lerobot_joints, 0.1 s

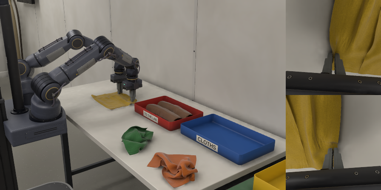R joints -9 65 8 60 -30 62 -62, 610 -74 814, 0 0 -100, 100 0 0, 2. L joints -27 72 -40 56 20 64 -89, 621 97 813, -2 0 -100, -100 0 2, 5. Torso joints 480. Base. Camera -387 -1706 1504, 52 79 -33, 83 -55 -2
{"right_j1.pos": -8.8, "right_j2.pos": 65.1, "right_j3.pos": 7.7, "right_j4.pos": 60.5, "right_j5.pos": -30.2, "right_j6.pos": 62.4, "right_j7.pos": -61.7, "right_grip.pos": 2, "left_j1.pos": -27.0, "left_j2.pos": 71.8, "left_j3.pos": -39.9, "left_j4.pos": 56.4, "left_j5.pos": 20.2, "left_j6.pos": 63.9, "left_j7.pos": -89.1, "left_grip.pos": 5, "t1.pos": 480.3, "forward.pos": 0.0, "left.pos": 0.0, "turn_left.pos": 0.0}

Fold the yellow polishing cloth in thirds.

{"right_j1.pos": -8.8, "right_j2.pos": 65.4, "right_j3.pos": 7.6, "right_j4.pos": 60.4, "right_j5.pos": -30.2, "right_j6.pos": 62.4, "right_j7.pos": -61.7, "right_grip.pos": 4, "left_j1.pos": -27.4, "left_j2.pos": 71.3, "left_j3.pos": -39.8, "left_j4.pos": 58.1, "left_j5.pos": 20.1, "left_j6.pos": 63.0, "left_j7.pos": -89.3, "left_grip.pos": 6, "t1.pos": 479.9, "forward.pos": 0.0, "left.pos": 0.0, "turn_left.pos": 0.0}
